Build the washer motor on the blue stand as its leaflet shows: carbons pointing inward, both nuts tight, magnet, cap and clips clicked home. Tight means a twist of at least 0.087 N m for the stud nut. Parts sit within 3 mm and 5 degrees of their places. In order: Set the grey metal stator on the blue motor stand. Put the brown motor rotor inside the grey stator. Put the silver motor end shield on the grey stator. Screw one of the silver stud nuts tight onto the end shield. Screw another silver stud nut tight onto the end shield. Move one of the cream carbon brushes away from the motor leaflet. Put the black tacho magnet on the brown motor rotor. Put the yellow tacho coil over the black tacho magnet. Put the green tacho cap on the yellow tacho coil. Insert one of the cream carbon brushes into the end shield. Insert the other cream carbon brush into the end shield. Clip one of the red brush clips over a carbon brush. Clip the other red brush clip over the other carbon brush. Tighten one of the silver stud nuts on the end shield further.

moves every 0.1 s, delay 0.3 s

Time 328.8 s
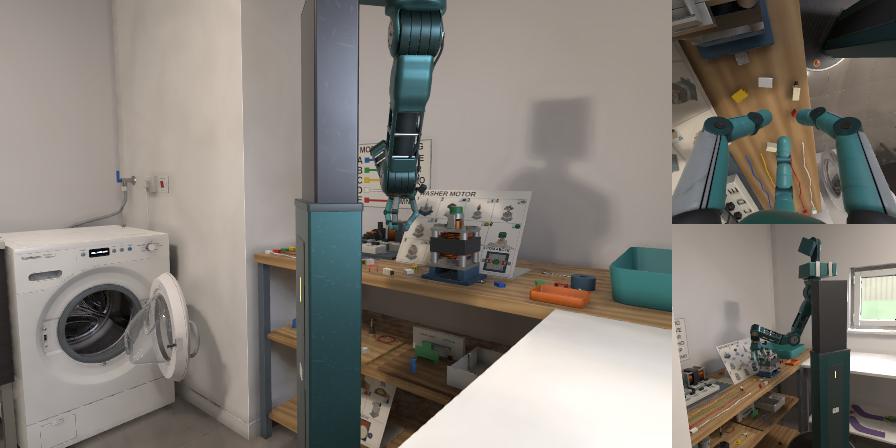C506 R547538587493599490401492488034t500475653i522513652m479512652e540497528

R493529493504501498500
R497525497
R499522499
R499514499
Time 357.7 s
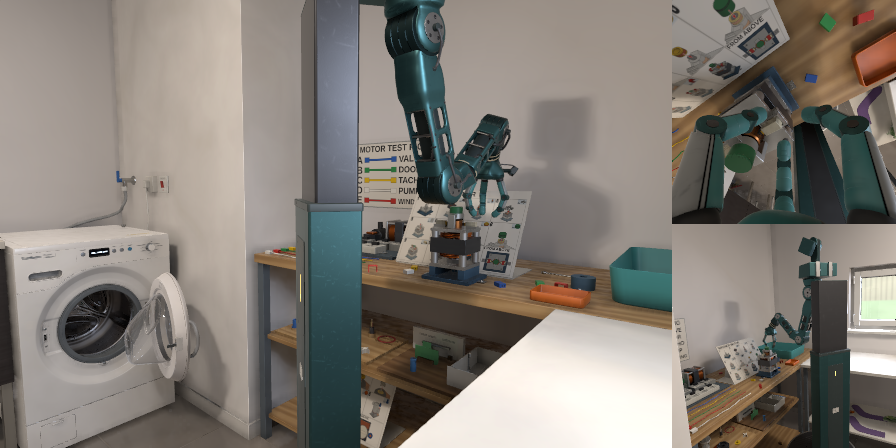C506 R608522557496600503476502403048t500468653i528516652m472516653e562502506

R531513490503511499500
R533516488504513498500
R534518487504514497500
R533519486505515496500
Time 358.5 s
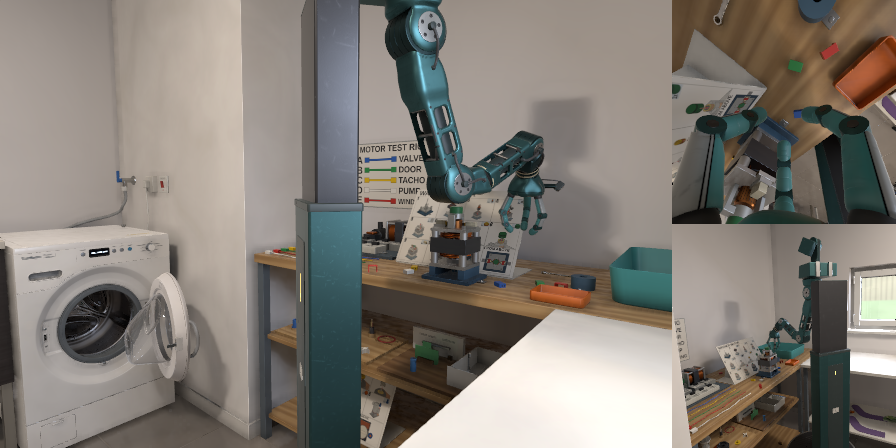C506 R633533548500599512445510417048t500468653i528516652m472516653e567501502

R524518481505514492500
R521517481504513492500
R518517482504512492500
R514516484503510493500
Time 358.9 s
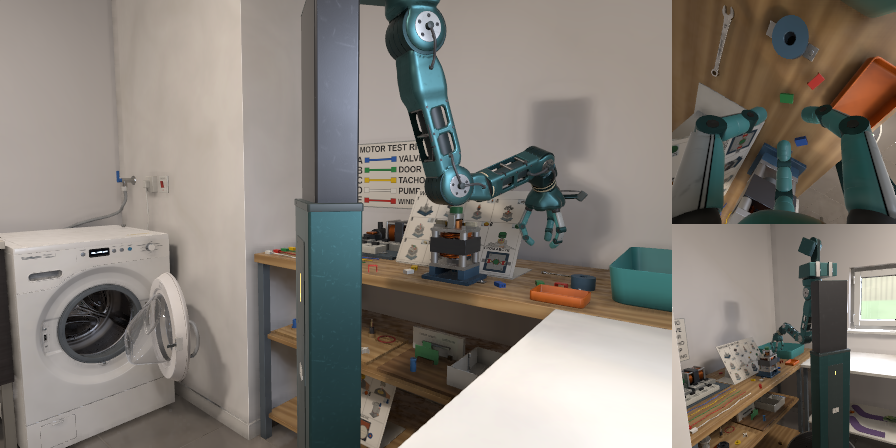C506 R646541541512598517431521430048t500468653i528516652m472516653e565502499

R511517487502508495500
R507517491501505496500
R504518494501503497500
R501519497
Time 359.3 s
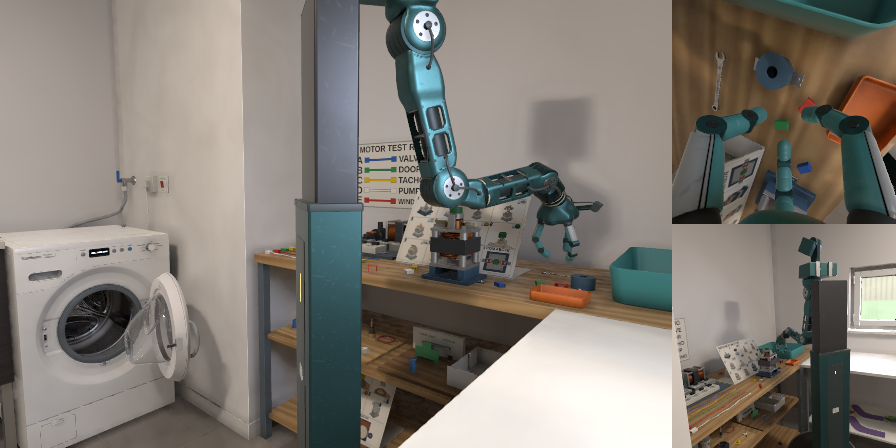C506 R653548534525595519424531444048t500468653i528516652m472516653e562503496

R500519498500501500500
R500512499
R500504500
hold
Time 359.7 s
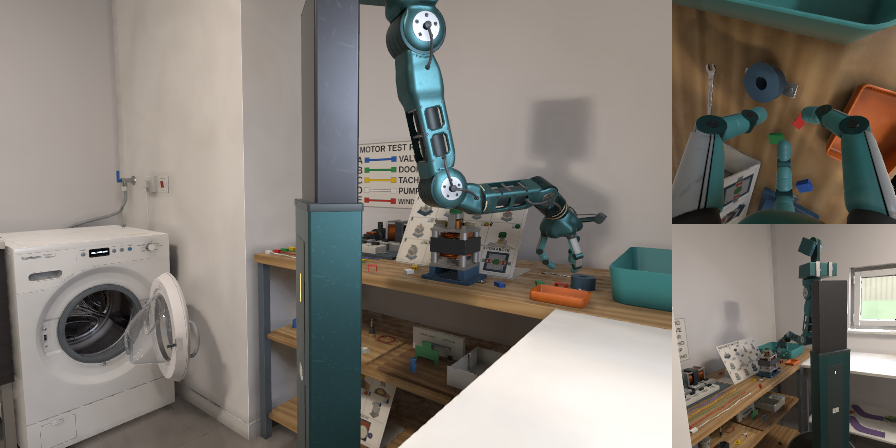C506 R655556532528594520422534447048t500468653i528516652m472516653e561504495

hold
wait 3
R498510500500501499500
R497520501
R497521501
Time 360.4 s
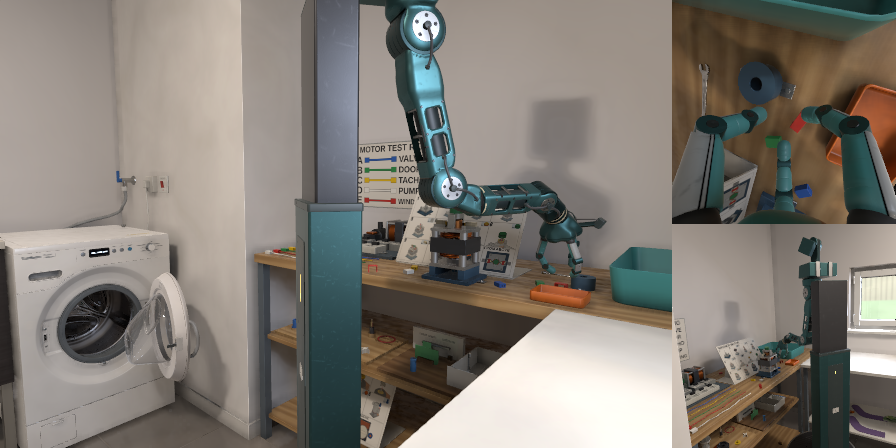C506 R655558532528594519422534447048t500468653i528516652m472516653e561504495

R500515500
R500509500
R500505500
R500502500
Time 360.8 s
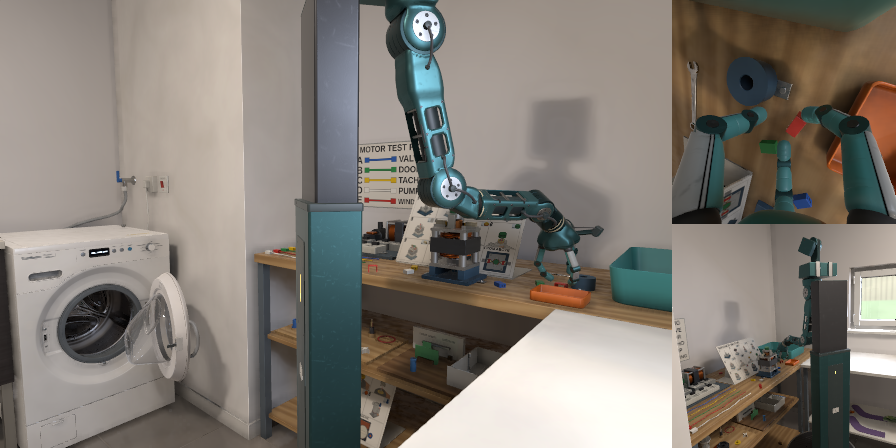C506 R654564532529594519422534448048t500468653i528516652m472516653e561504495

hold
hold
Rt500503500i498499500m503498500
Rt500509500i493496500m507496500
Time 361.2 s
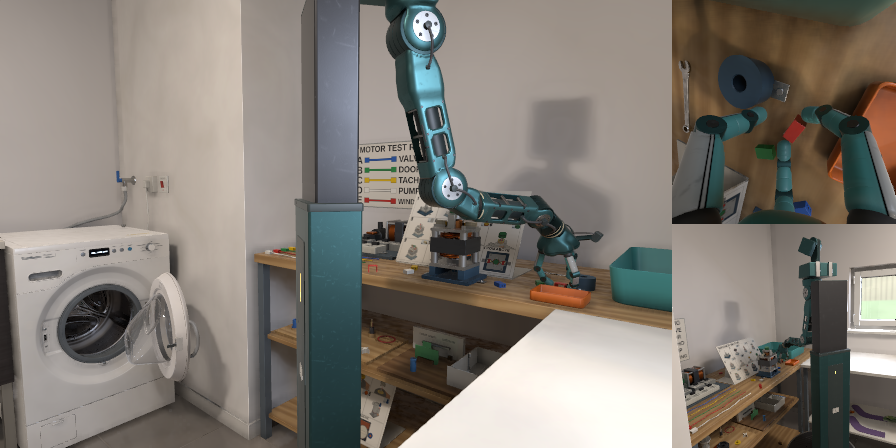C506 R654567532529594519422535448048t500468653i528516652m472516653e561504495

Rt500503499i497498499m503498499
Rt500511496i486492494m514492494
Rt500504500i497498500m503498500
Rt500503501i501501501m499501501
Rm498501501
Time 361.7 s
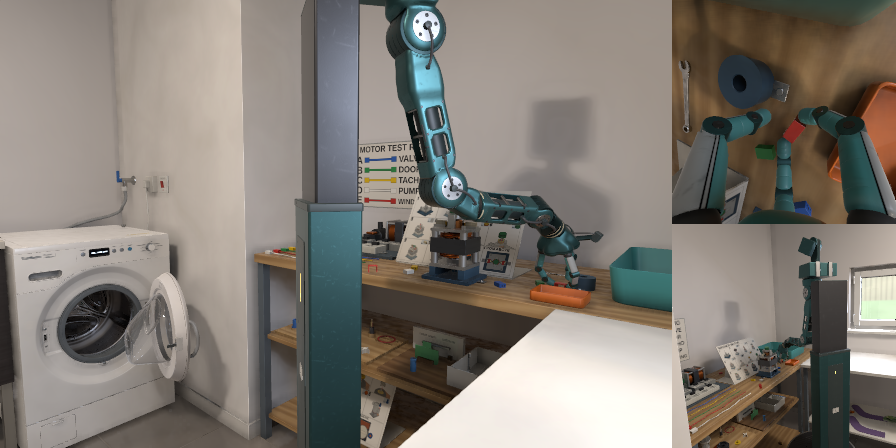C506 R654567532529594519422535448037t500474653i524514652m477513653e561504495

Rt500507497i488493495m512493495
Rt500518491i475486487m525486487
Rt500521489i472484483m528484483
Rt500512493i475486485m525486485
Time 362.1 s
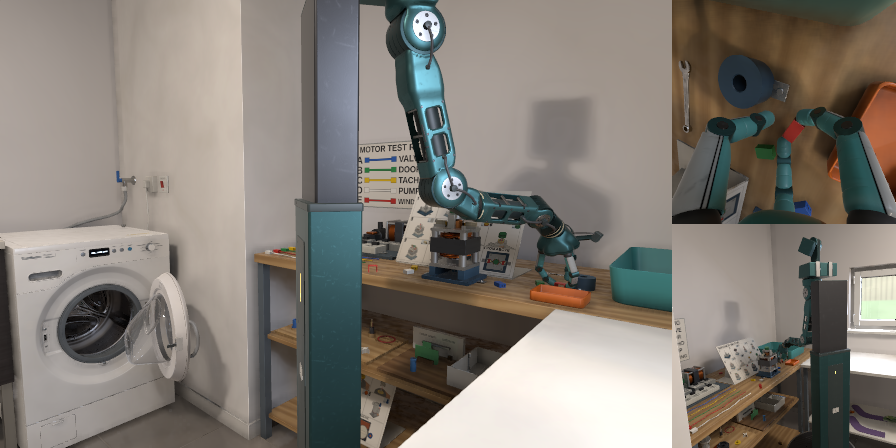C506 R654566532529594519422535448033t500478652i523513652m478513652e561504495

Rt500501500i478487488m522488488
Rt500493505i481489491m518490491
Rt500492505i484491492m516491492
Rt500493503i486492493m514492493
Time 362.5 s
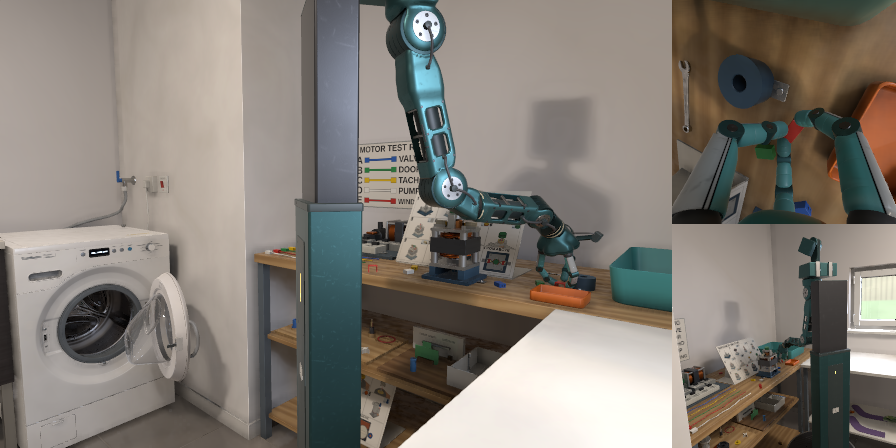C506 R654567532529594519422535448015t500497642i520512651m481511651e561504495

Rt500495502i488493495m512493495
Ri489493495m511494495
Ri487493494m512493494
R500497500t500501500i486492494m513492494
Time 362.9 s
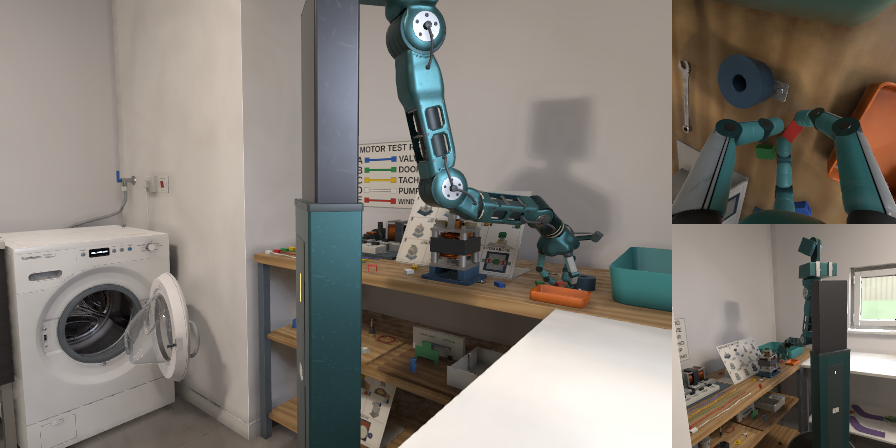C506 R654567532529594519422535448021t500490647i521512652m481511651e561504495

R500492500
R500483502500499500500
R500476505500498500500t500499500i487492494
R499471511501496500500i488493494m512493494
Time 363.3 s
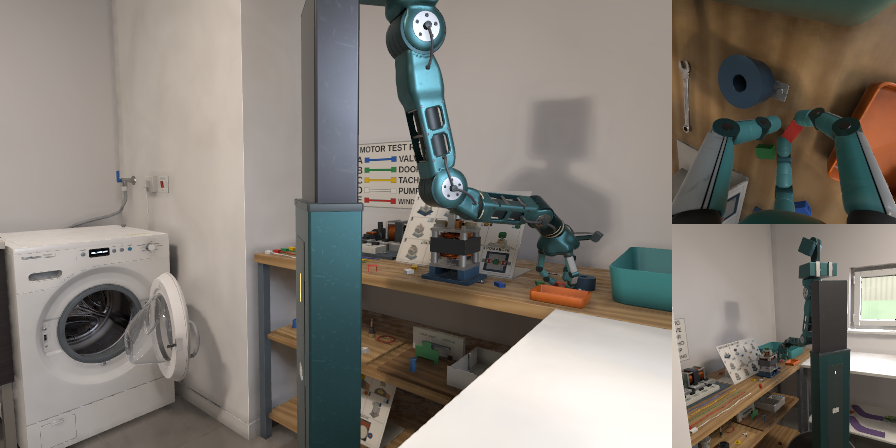C506 R654566532529594519422535448023t500487648i521512652m480511652e561504495

R498470517501493501500t500498501i489493495m511494495
R497467524502489501500
R495463530502486501500t500501500i487492494m513493494
R490459534502483501500
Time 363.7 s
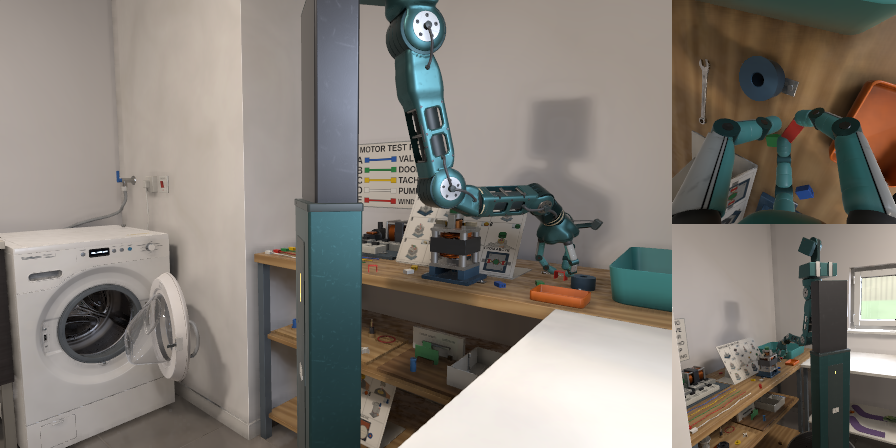C506 R654557534528594520423535446023t500487648i521512652m480511652e560504495

R485456536501480501500t500501499
R480456535501478501500i488493495m512493495
R475457535501477500500t500499500m511494495
R471462532500476500500
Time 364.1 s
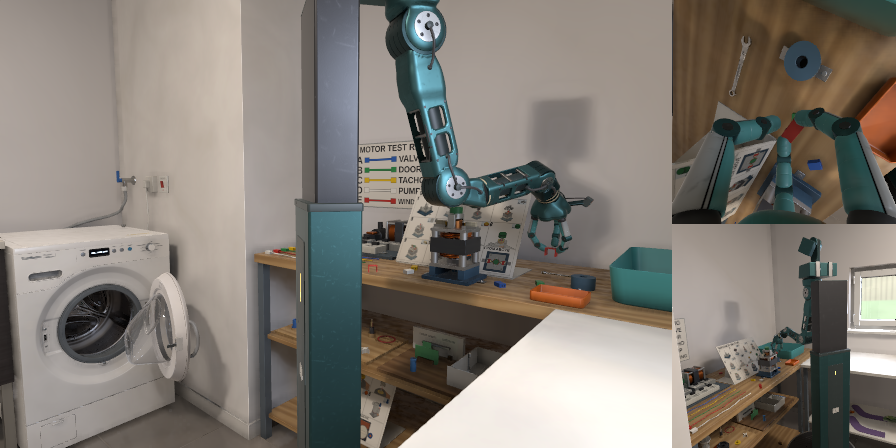C506 R651542546523593527435536433023t500487649i521512652m480511652e564503498

R467465530499476500500i487493494m513493494
R464468527499475500500t500501500i486492494
R461471524499474499500i486492493m514492493
R460474521499473499500
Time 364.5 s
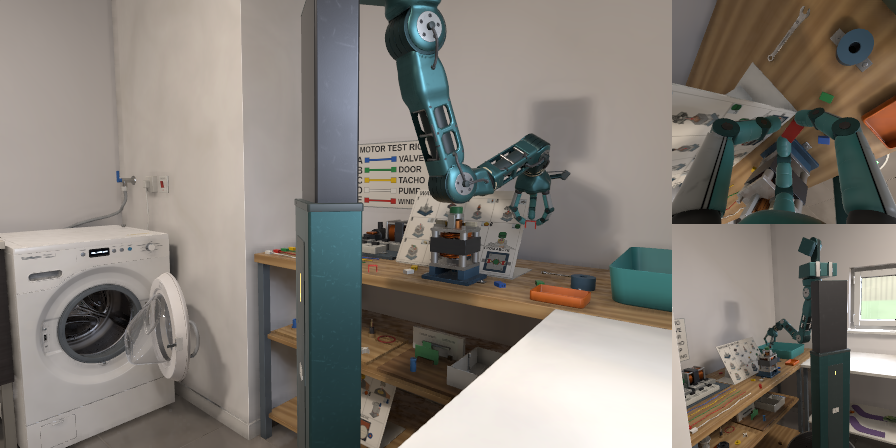C506 R641525560513593533459536416023t500487648i521512652m480511652e569501502

R459478518498473499500i487492494m513492494
R459481514498474498500t500499500i488493494m512493494
R459484512498474498500i488493495
R461486509498475498500t500498501i489493495m511493495
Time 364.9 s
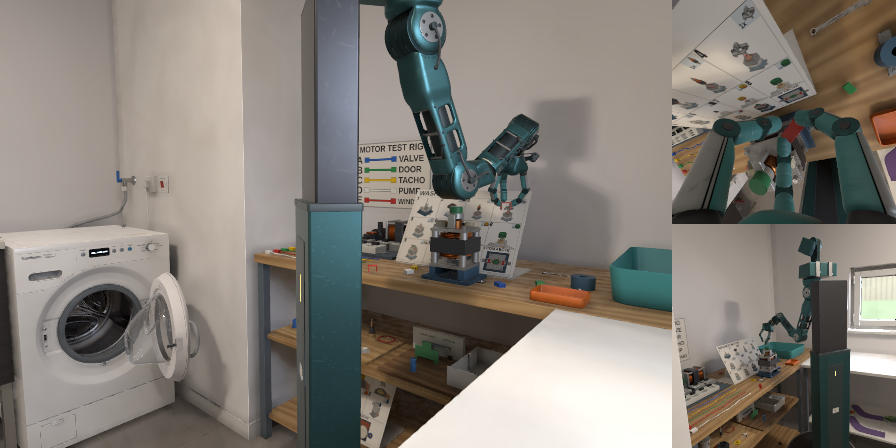C506 R624513570503594534492534406022t500488648i520512652m480511652e572499507

R462489508499475499500t500499500
R464493506499477500500t500501500i487492494m513492494
R466496505499478500500
R468499505500480502500
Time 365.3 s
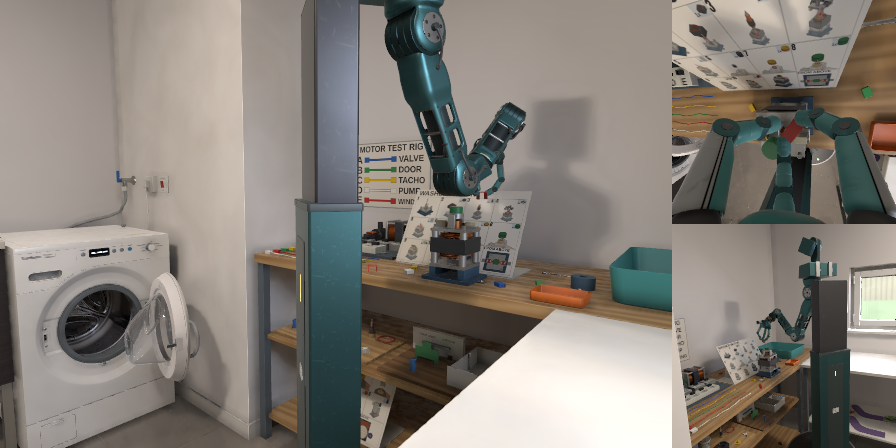C506 R608505575495595531528531409023t500487648i521512652m480511652e573497512

R469502505500482503500
R472505505500484503500t500499500i487493494m512493494
R475507504500486503500i488493495m512493495
R479510503500488504500t500498500i489494495m511494495
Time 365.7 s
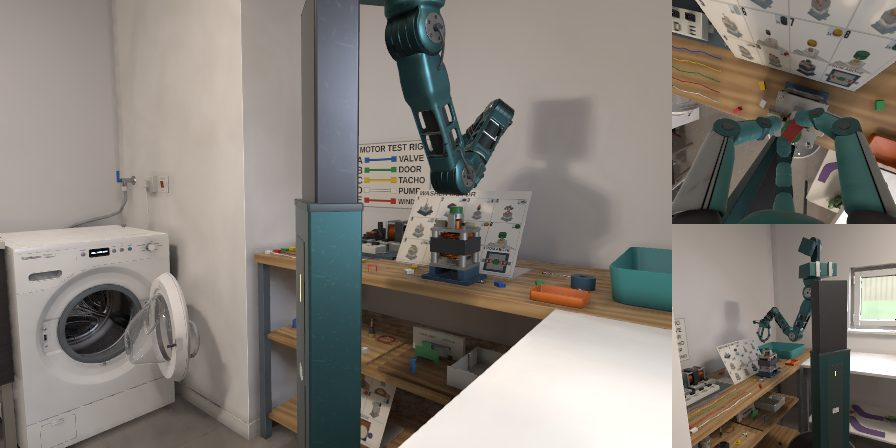C506 R593503577486595527555530422023t500488648i521512652m480511652e572497515

R484511502501491503500t500499500
R489515501500494502500t500501500i487493494m513493494
R494518500500497501500t500503499i485492493m515492493
R497520500i485491492m515491492
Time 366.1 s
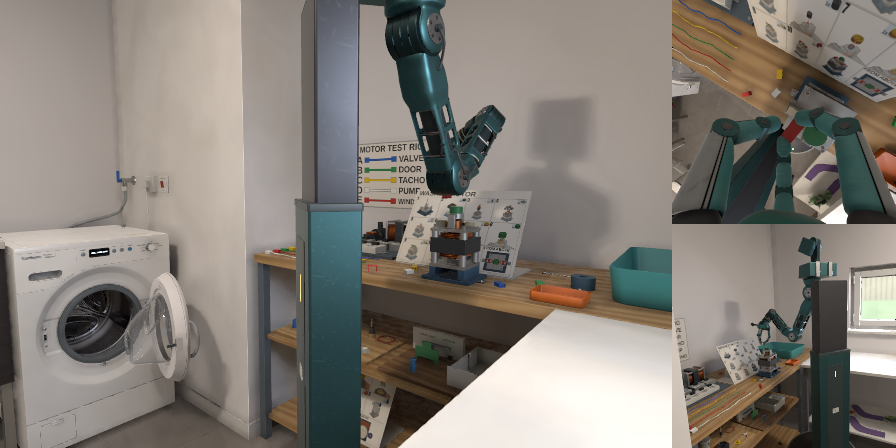C506 R582506578477595523569532435023t500487648i521512652m480511652e570497517

R499519499i485491493m515491493
R500513499t500499500i486492493m514492493
Ri487492494m513492494
Rt500498501i488493494m512493494
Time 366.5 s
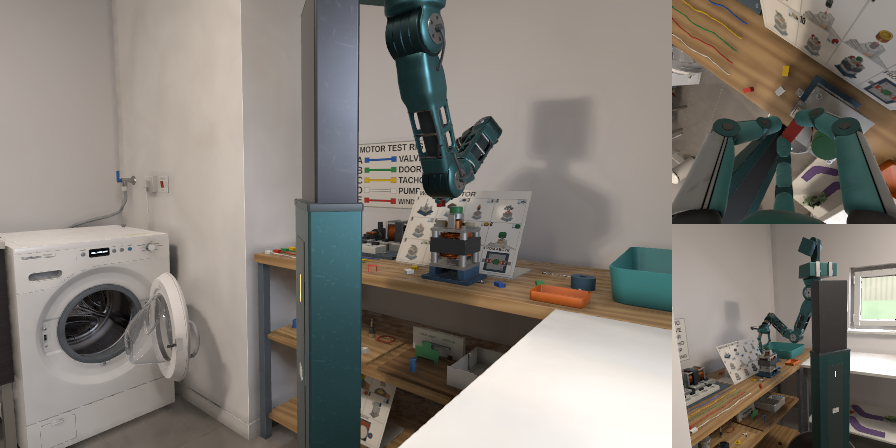C506 R579513579474594522572534439022t500488648i521512652m480511652e566499515

Rt500499501i487493494m513493494
Rt500501500i486492493m514492493
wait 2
R500500500500499500500t500499500i487492494m513492494
Ri488493494m512493494
Ri488493495
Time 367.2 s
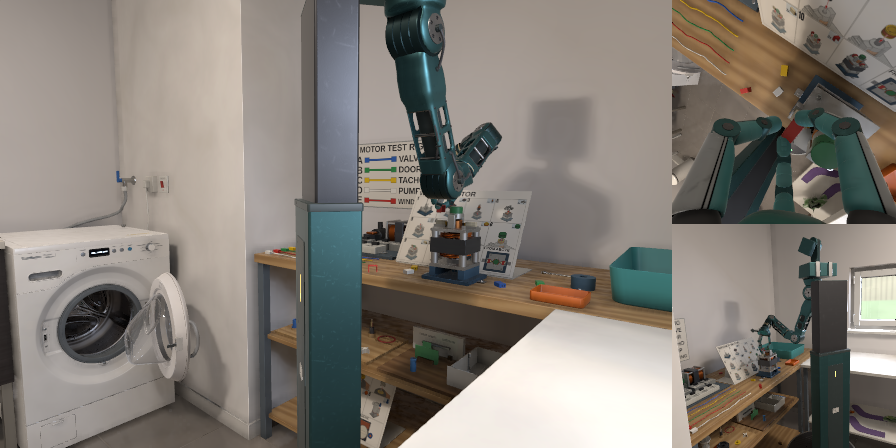C506 R579517578474594522572534439022t500488648i520512652m480511652e565499514

Ri488493494
R500502499t500501499i486492493m514492493
R501515498501499500500t500502499i485492493
R501528497501497501500m515491493
R501524497501497501500i484491492m516491492
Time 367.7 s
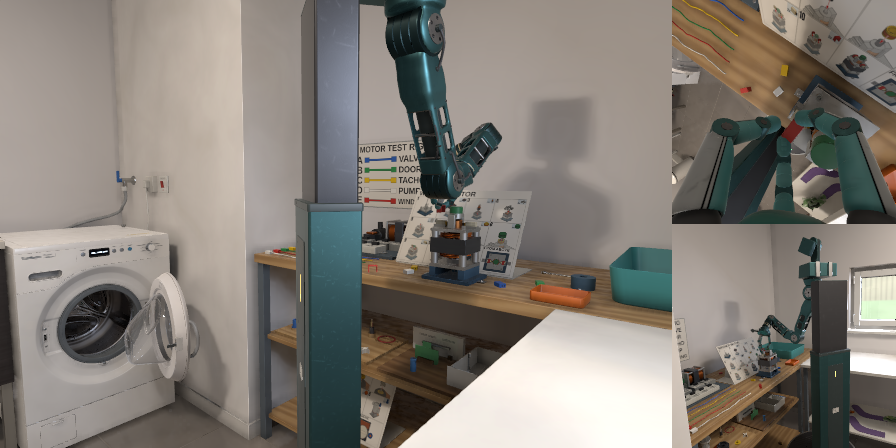C506 R579517579474594522572534440023t500487648i521512652m480511652e566499514

R501512499t500501500
R500505500m515491492
R499505500i485491493m515492493
R499505500t500499500i486492493m514492493
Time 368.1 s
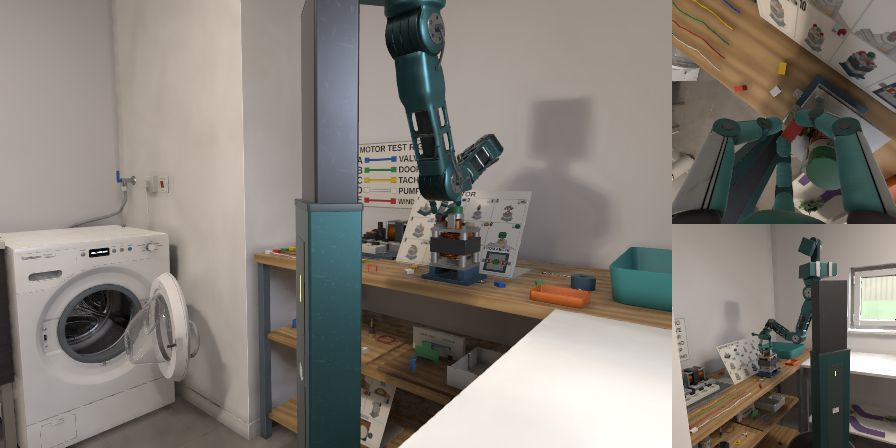C506 R579525578472594522573535442022t500489647i520512652m481511652e564500512

R500505500t500498501i487492494m513492494
Ri487493494m512493494
Rm513493494
hold
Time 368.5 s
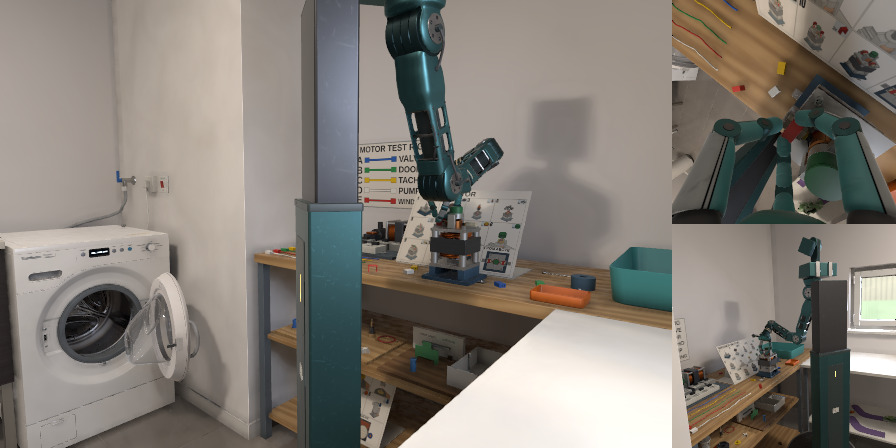C506 R579527578472594522574535442021t500489647i521512652m481511652e563501511

hold
R500503500t500505497i480489489m520489489
R500505500t500513492i471483481m529483481
R500507500t500513492i470483480m530483480
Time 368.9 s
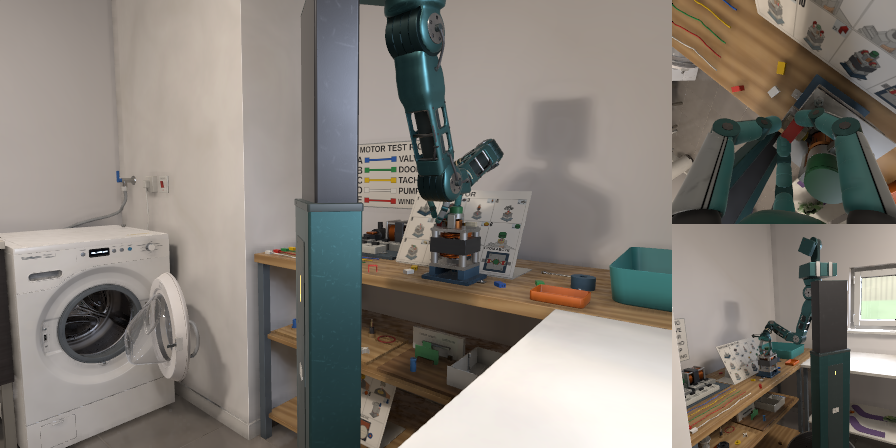C506 R579527578472594522574535442023t500488648i521512652m481511652e563501511

R501508500t500508495
R501510500t500501500
R500511500
R500510500
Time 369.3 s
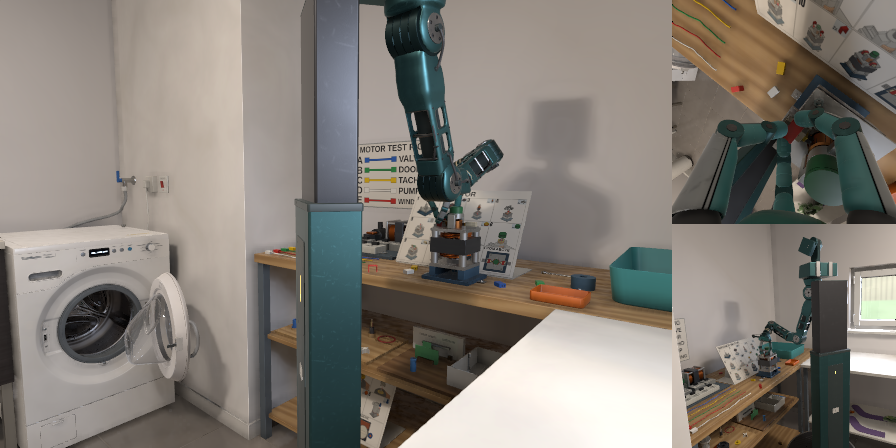C506 R579528578473593523574535443014t500498642i520511651m481511651e563501511

hold
hold
R500506500
R500502500
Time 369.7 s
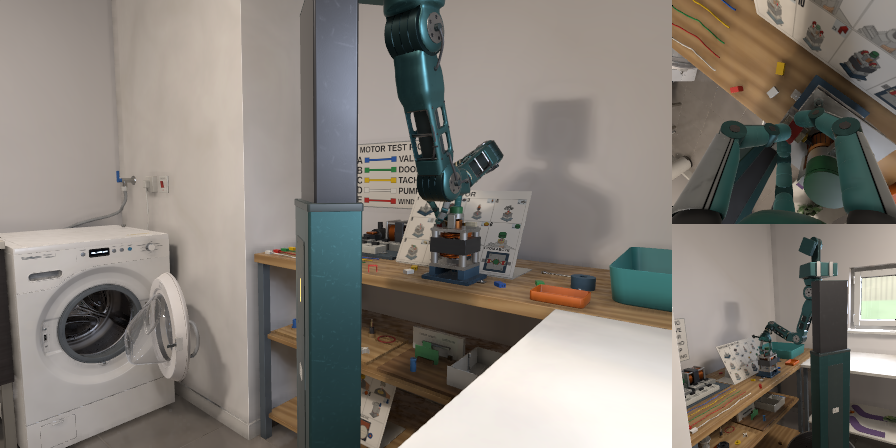C506 R579528578473594523574535443013t500500641i520511650m481511650e563501511

R500498500
R500495500
R500495500i470483481
Rm530483480
hold
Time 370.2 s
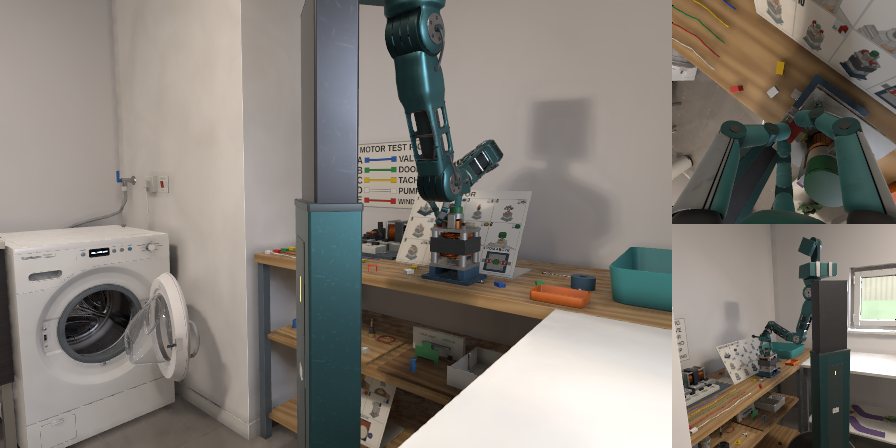C506 R579528578473594522574535442014t500499642i520511651m481511651e563501511

hold
hold
hold
Ri470483480
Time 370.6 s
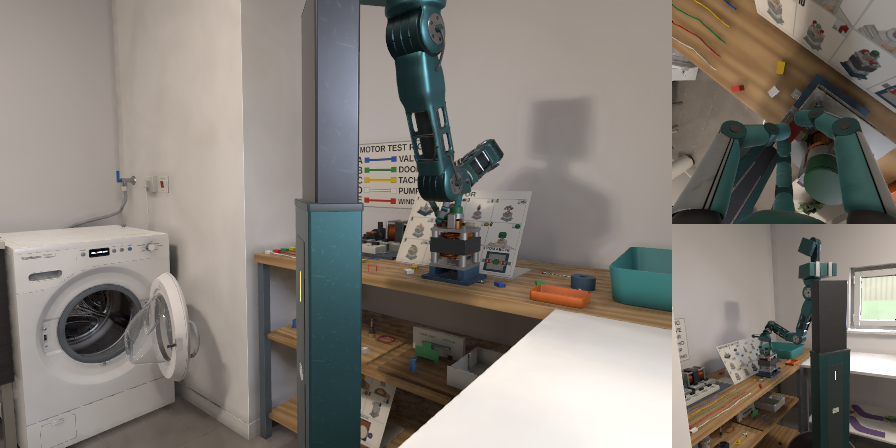C506 R579527578472594522574535442014t500499642i520512651m481511651e563501511

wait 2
Rt500498501i473484482m527484482
Rt500487506i485491492m515492492
Rt500475510i500500499m499501500
Rt500474509i506504501m493504501
Ri507504501m493504501
Rt500492502i507504501m494504500
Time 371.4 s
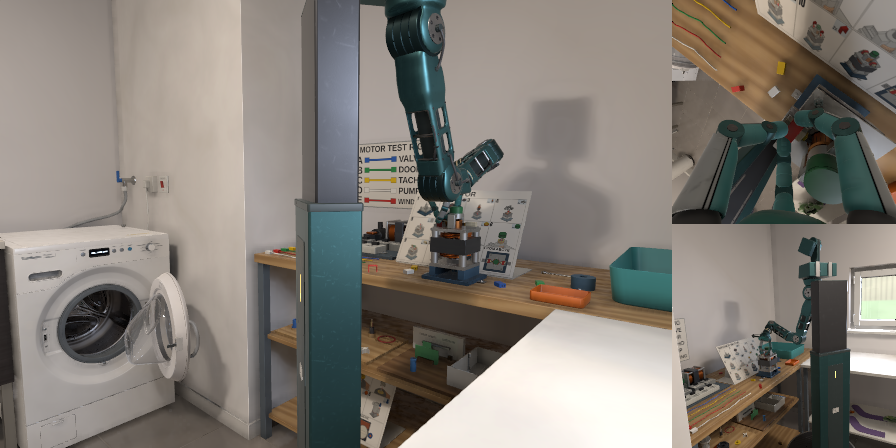C506 R579527578472593522574536442019t500492645i520512652m480511652e563501511

Ri503502500m497502500
Ri501500500m499500500
Ri499499500m501499500
hold
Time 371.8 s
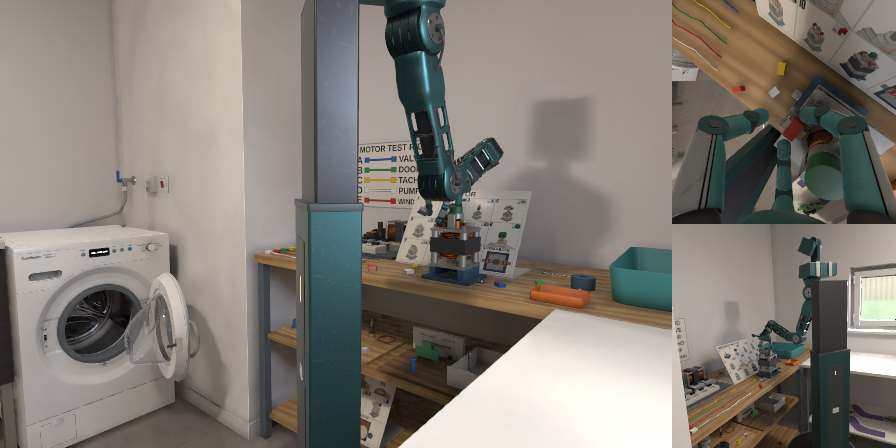C506 R579526578472593522574535442045t500470652i527516652m473516652e563500511

hold
R500487500t500498500i501501500m499501500
R499475503501498499500
R493474517503490491500
R484484532506480484500
R470500541508472479500
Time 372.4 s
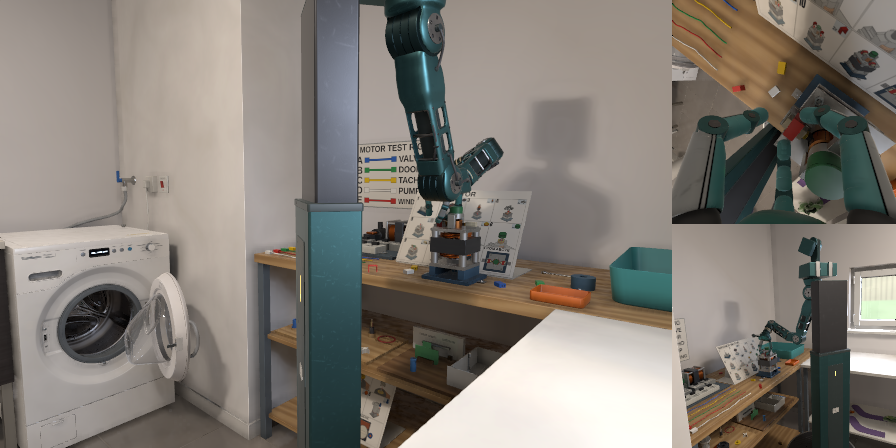C506 R579525578472594522574535442045t500470653i527515652m474515652e564500511

R458515542509467479500
R450525533508466480500
R446529523507466483500
R444533511506467485500
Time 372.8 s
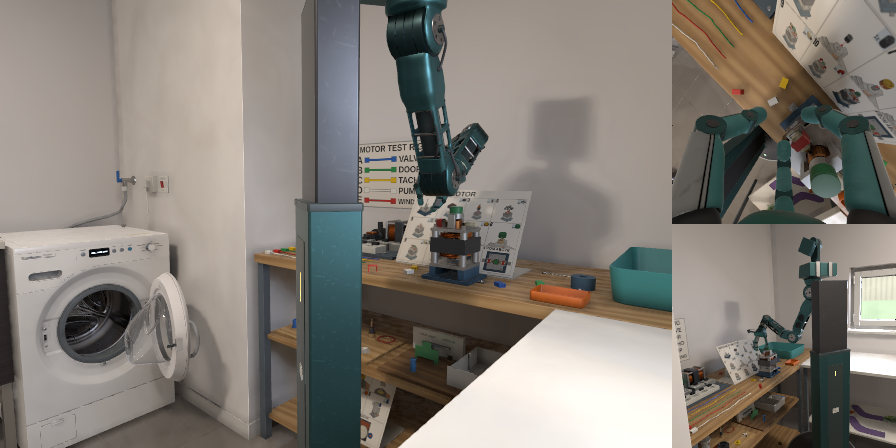C506 R573518588485596524591523465048t500468653i528516652m472516652e564497521

R445535503505469488500
R448538494504472490500
R452541488503474491500
R463542487503479493500
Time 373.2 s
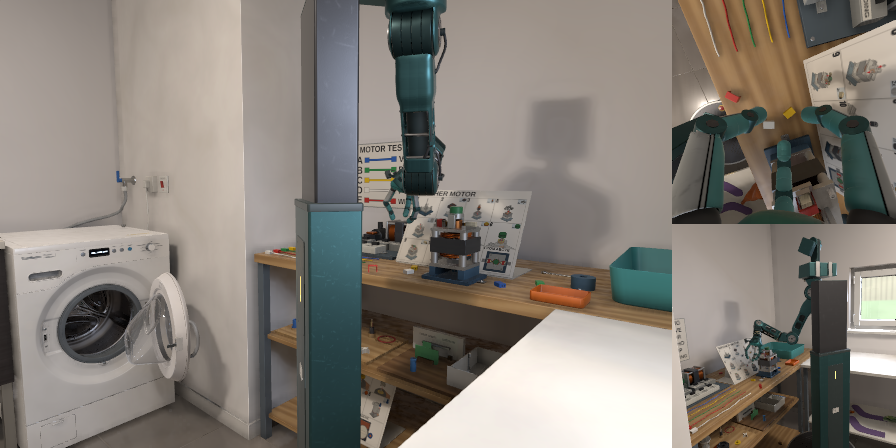C506 R551530599497595530599499514048t500468653i528516652m472516652e553498525

R475541488502485496500
R488534492501492498500
R497525497
R500514499
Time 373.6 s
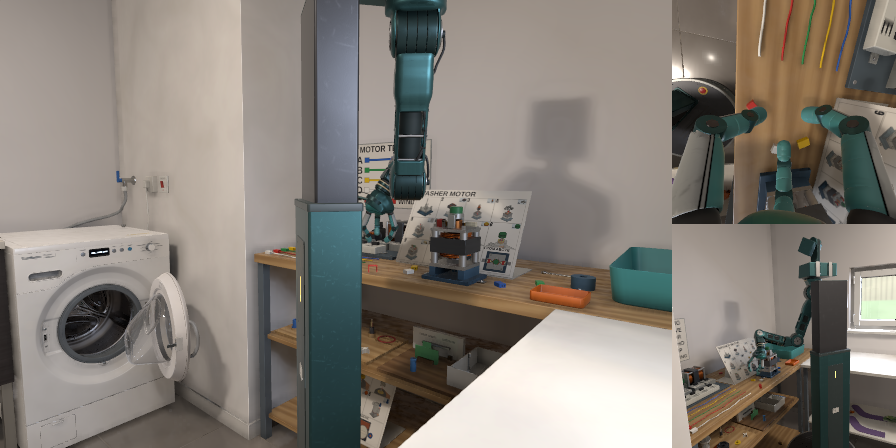C506 R532547596498594533586484548048t500468653i528516652m472516652e544501520

hold
R500500500
hold
hold
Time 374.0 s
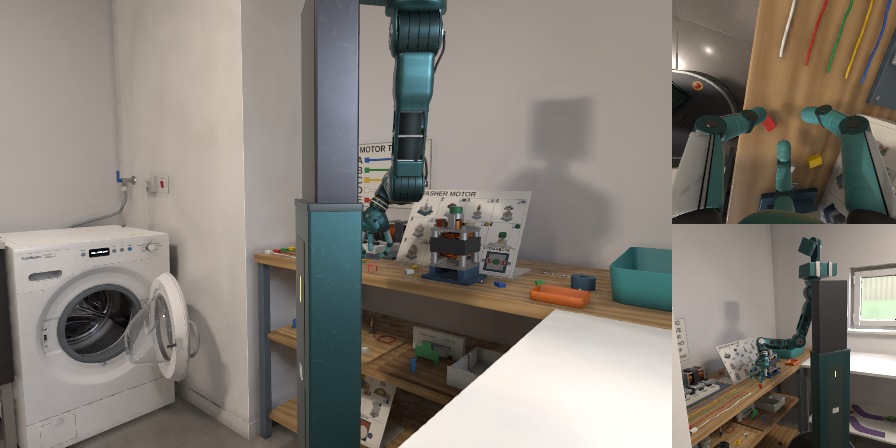C506 R529558593498594534582482554048t500468653i528516652m472516652e543501517

hold
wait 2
R500509499500501500500
R500518498500503501500
R500520497
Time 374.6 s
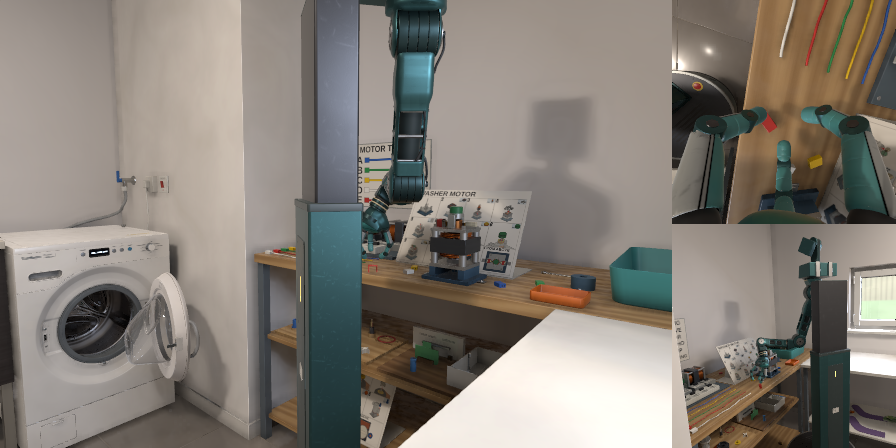C506 R529558593498594534582483554048t500468653i528516652m472516652e543501517

R501515499500501500500
R501509500
R500505500
hold
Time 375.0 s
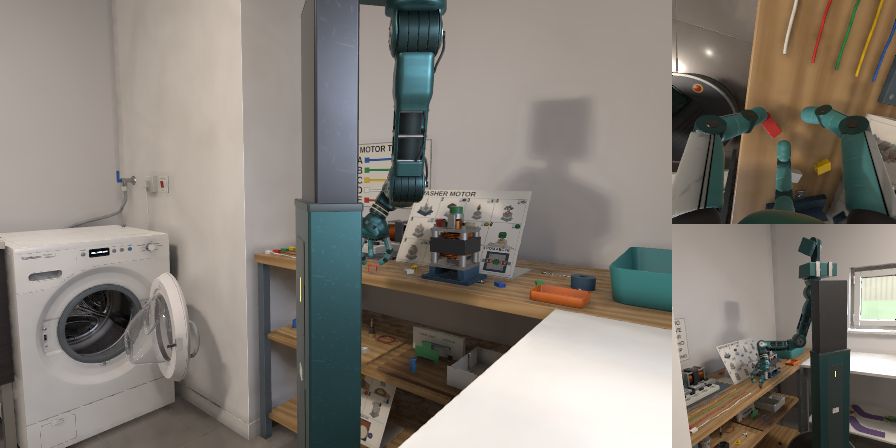C506 R529564593498594534584483552048t500468653i528516652m472516652e543502517

R500501500
hold
hold
Rt500503500i498499500m502499500
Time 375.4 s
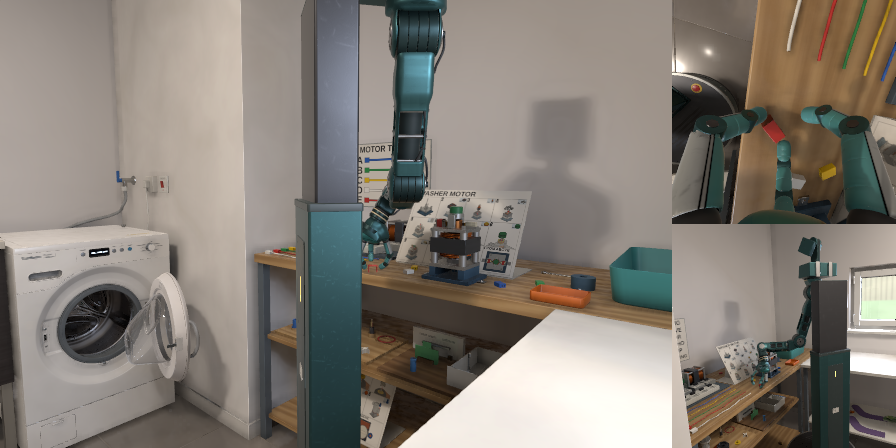C506 R529566593498594534584483552048t500468653i528516652m472516652e543502517

Rt500509500i493496500m507496500
Rt500503499i497498499m503498499
Rt500511496i486492495m514492495
Rt500504500i497498500m503498500
Rt500500501i498499501m499501501
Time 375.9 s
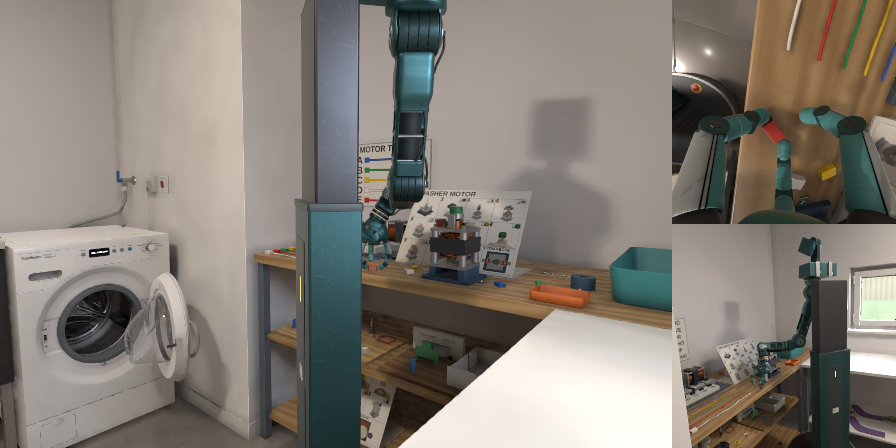C506 R529567593498594534584483552039t500473653i525514652m475514653e543502517

Rm500500501
Rt500510495i489493494m515492493
Rt500520490i477487485m525485485
Rt500523488i474485483m528484482
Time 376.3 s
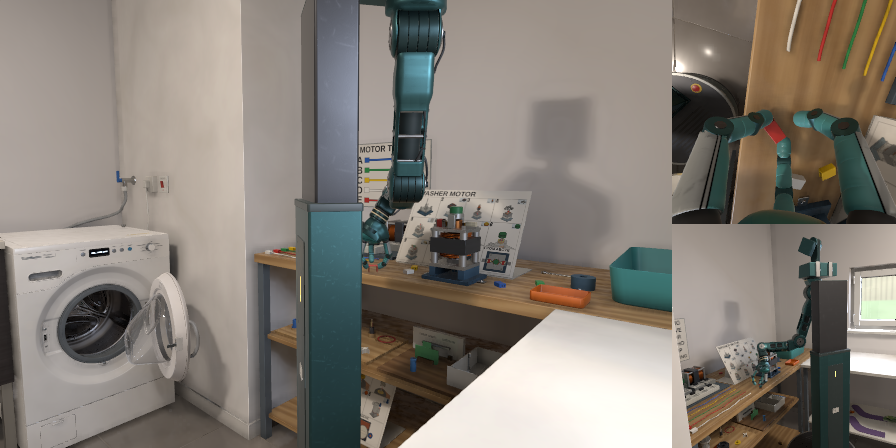C506 R529567593498594534584483552032t500475653i519511652m478513652e543502517

Rt500523489i483490489m527484483
Ri495497498m526485484
Rt500520491i503501504m525486486
Rt500518492i506503506m523487487
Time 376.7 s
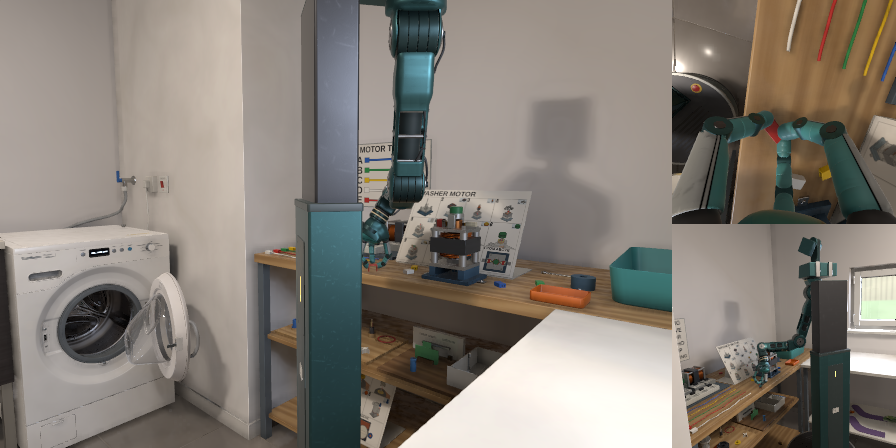C506 R529567593498594534584483552015t500477651i498499638m481511651e543502517

Rt500517493i506503505m521488489
R500499500t500515494i505503504m519489491
R500496500t500514494i505503503m517490491
R500492500t500513494m516491492
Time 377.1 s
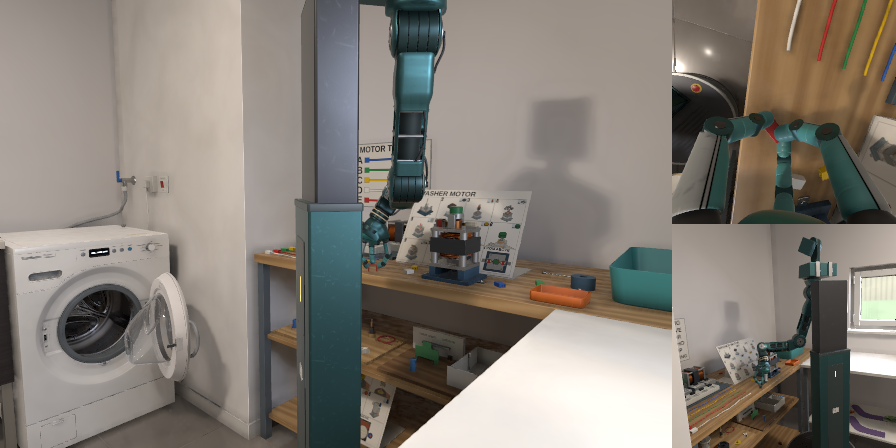C506 R529567593498594534584483552015t500477651i498499641m481511651e543502517

R501484500500501500500t500512495m515492493
R504476501501502499500t500511495i504502503
R509471504502504498500m514492493
R515470505504507497500
